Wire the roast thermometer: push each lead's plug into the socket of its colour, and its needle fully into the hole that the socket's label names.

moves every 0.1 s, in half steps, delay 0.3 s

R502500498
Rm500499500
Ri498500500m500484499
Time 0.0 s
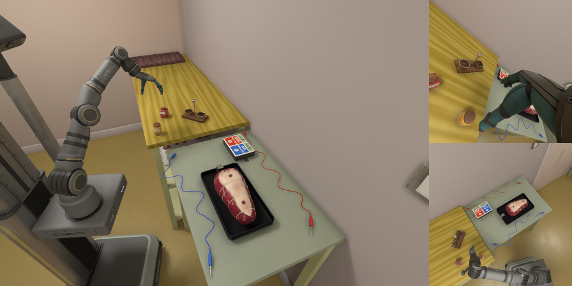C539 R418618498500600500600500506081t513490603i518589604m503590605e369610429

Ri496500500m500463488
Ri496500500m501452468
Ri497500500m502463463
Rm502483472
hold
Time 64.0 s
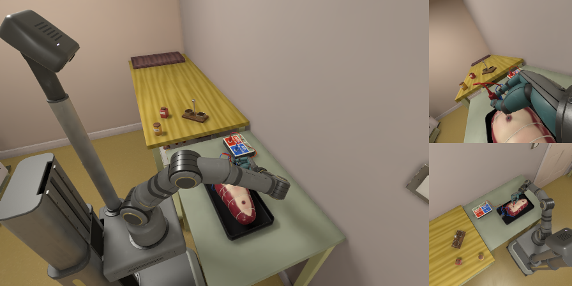C539 R516650397410530532534503594002t513528604i513548605m506538552e480606348

R500512500
R500510500
hold
hold
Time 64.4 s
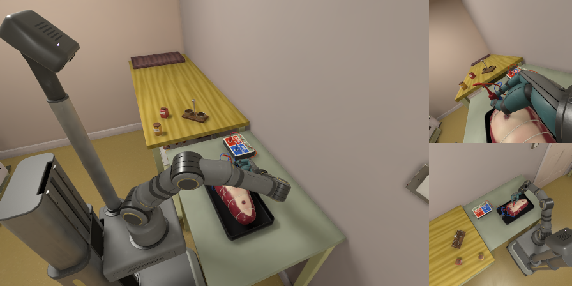C539 R516652397410529532534504594002t513528604i513548605m506538552e481607348

hold
hold
R500504500t501515495i502486494m500500501
R502510500t502519493i504482492
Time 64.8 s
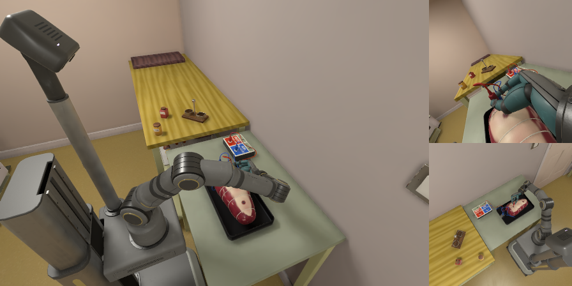C539 R516653397410529532534504594002t513528604i513548605m506538552e481607348

R502518500t502519492i504481491
R502524499t502519492
R500528498
R500530498
R500530500
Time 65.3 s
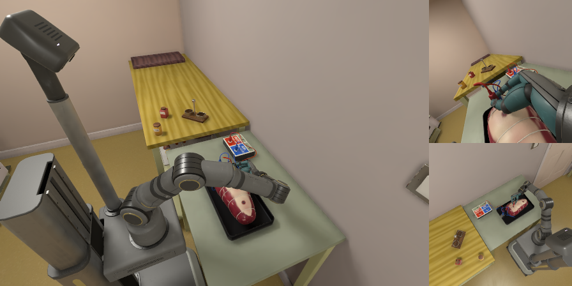C539 R517655397410529532534503594001t513529604i513548605m506538553e482608348

R500532500
R498532500
R498530500t496519493
R498524500
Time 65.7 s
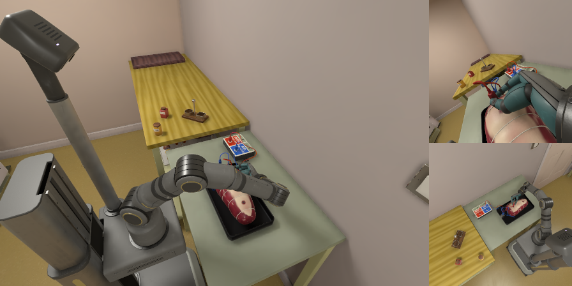C539 R517658397410529532534503594001t516529604i513548605m506538553e483609347

R498522500
hold
hold
Rt496520492
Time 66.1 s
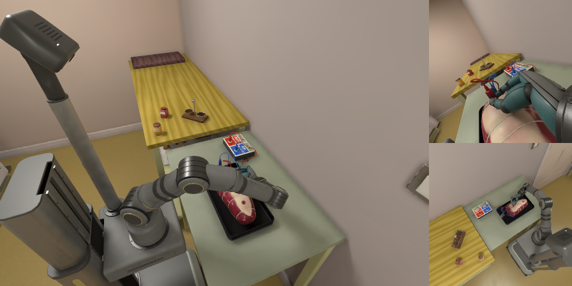C539 R517662397410529532534503594001t517529604i513548604m506538553e484611347

hold
hold
R500500500
R500494500
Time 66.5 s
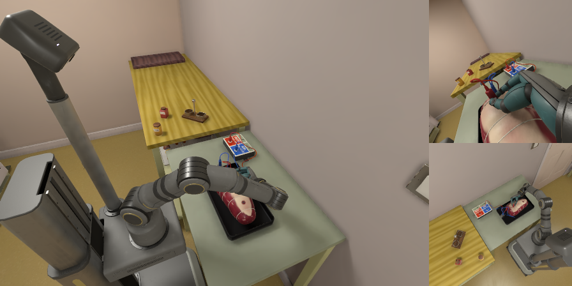C539 R516663397410529532534503594001t516529604i513548604m506538553e485611347

R502490500t495520492
R502488500
hold
hold
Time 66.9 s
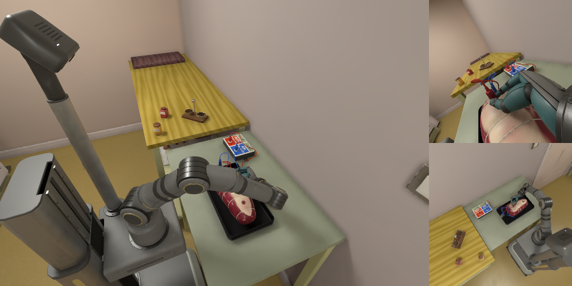C539 R516663397410529532534503594001t515529604i513548605m506538553e484611347

hold
hold
hold
R500502498t500510497i502490497
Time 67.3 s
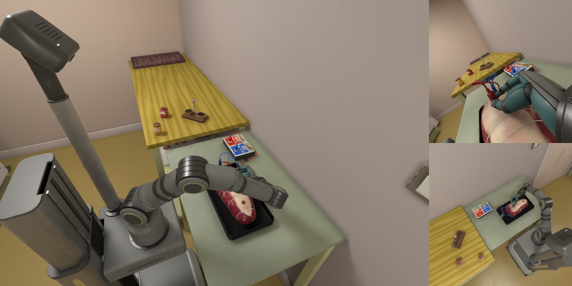C539 R516662397410529532534504594001t511529604i513548605m506538553e484610347

R499506498t501500500i500499500
Rt500499500i500501500
R499506498t500498500i500501500
Rt499498500i500502500
R500502498t500497500i500502500
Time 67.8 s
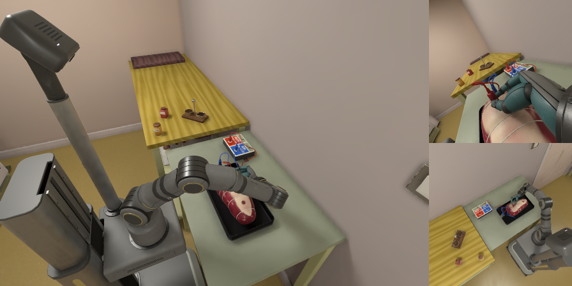C539 R516662397410529532534504594002t511528604i513549605m506538553e484610347

Rt500495500i499506500m500499503
Rt501495500i500507500m500500504
Ri500505500m500499506
R502498499i500502500m499500503
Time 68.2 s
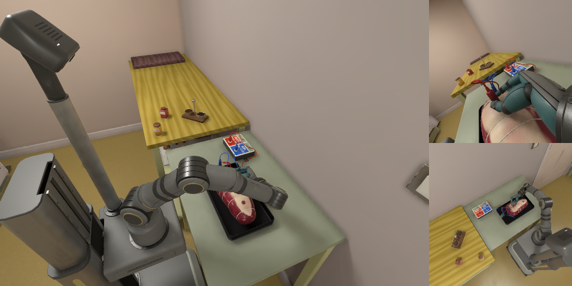C539 R516663397410529532534503594006t511526604i513551605m506538553e484611347

R516494494t501494500i500506500m499500504
R536488488t500492500i499508500m500500502
R563478478t500493500m500500502
R581466471i500504500m500500502
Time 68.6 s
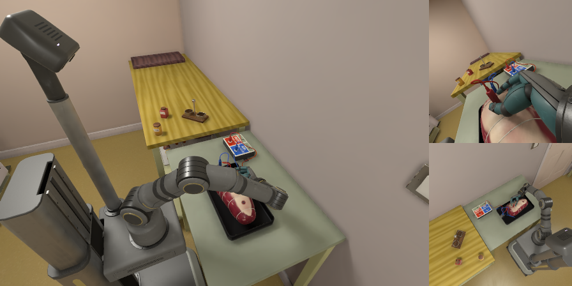C539 R516663397410529532534504594013t512521604i513557605m506537558e484611347

R586454468m500499502
R581446471
R563448477
R546456482
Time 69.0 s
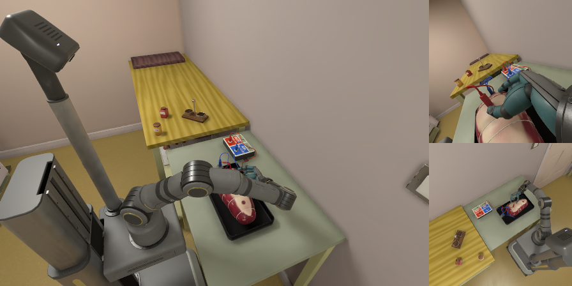C539 R524660394410529532534504594024t512514604i512565605m505537561e488615347

R525470490
R514484495
hold
hold
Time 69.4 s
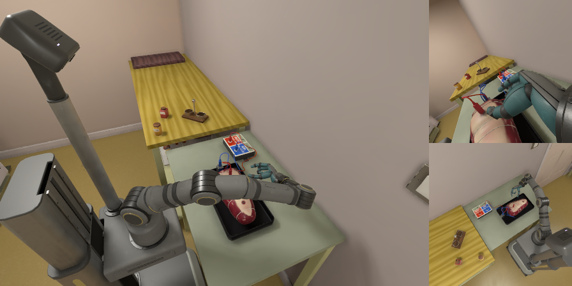C539 R535653390410530532534504594025t512514604i513565605m505536562e493624346

hold
hold
hold
hold
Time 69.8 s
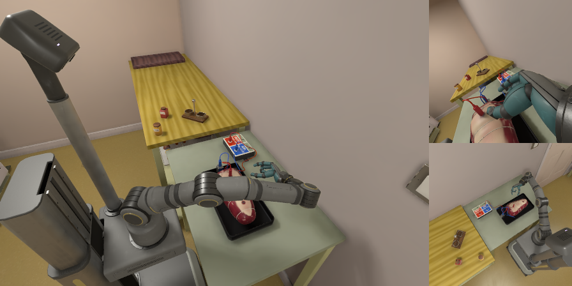C539 R537650390410529532534504594025t512514604i513565605m505536562e494626347

hold
hold
hold
hold
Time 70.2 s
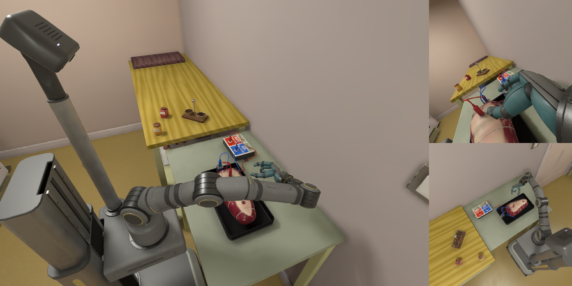C539 R537650390410529532534504594025t512514604i513565605m505536562e494626347

hold
hold
hold
hold
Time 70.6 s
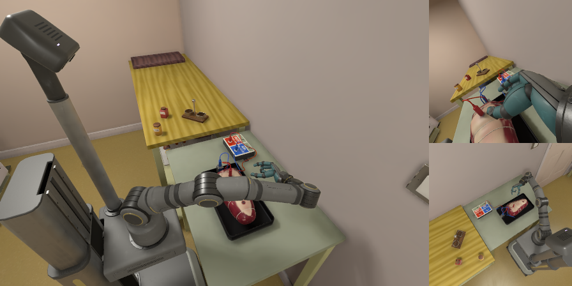C539 R537650390410529532534504594025t512514604i513565605m505536562e494626347

done
